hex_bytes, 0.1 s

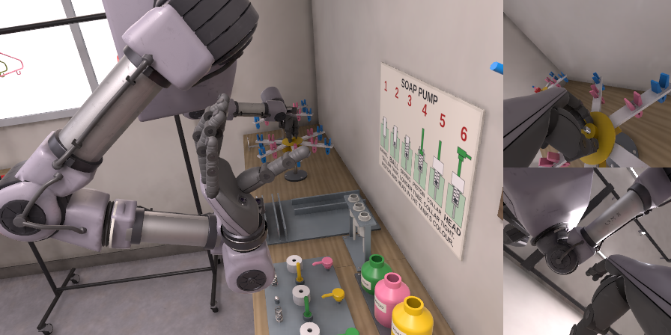R -8 154 412, 65 -75 -12, -76 -65 -7, 96, tips 15 -12 123, 26 105 124, 5 106 125, -16 106 122, -40 102 103. L 91 563 1387, 2 100 -1, -47 0 -88, 24, tips 15 -27 125, 22 -66 125, 5 -66 125, -12 -43 56, -28 -40 51. Base. Camera 747, -6 44 90, 99 14 0

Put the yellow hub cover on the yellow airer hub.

8008008008008008000008008008008008008008008008008008008008008008008087FE7C1800800800B9E8008177FF8017DD8028007E87FF800800800800800800800800800
